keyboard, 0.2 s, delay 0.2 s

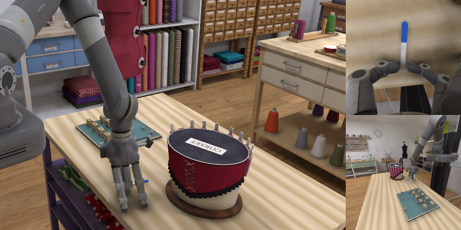R -133 737 1033, 0 100 0, 40 0 -92, 15, tips 0 -20 158, 30 125 157, 0 18 160, -30 125 157. Base. Camera 1520, 2 42 91, 100 -4 0

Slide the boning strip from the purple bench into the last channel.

> x11 thumb 0 2 -1 middle 0 -2 0
